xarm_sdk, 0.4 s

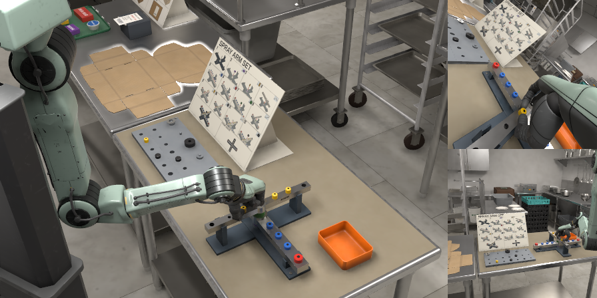R 403 -272 91, 7 -1 -100, 100 -5 7, 4, tips 20 39 127, 26 70 130, 8 54 76, -13 52 67. Base. Camera -636 -864 1265, 66 42 -62, 50 -86 -4
arm.set_servo_cartesian([403.0, -272.4, 90.7, 175.9, 0.3, 86.8])
arm.set_gripper_position(30)
arm.move_thumb(20.2, 39.1, 127.1)
arm.move_index(26.0, 70.3, 130.0)
arm.move_middle(8.2, 54.2, 76.1)
arm.move_ring(-13.3, 51.9, 67.1)
base.move(0.0, 0.0, 0.0)

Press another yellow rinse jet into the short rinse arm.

arm.set_servo_cartesian([415.2, -257.5, 106.5, 175.9, 0.4, 86.8])
arm.set_gripper_position(69)
arm.move_thumb(20.1, 35.4, 127.3)
arm.move_index(25.5, 73.9, 130.0)
arm.move_middle(8.2, 53.8, 76.3)
arm.move_ring(-13.3, 52.0, 67.1)
base.move(-0.1, 0.0, 0.0)
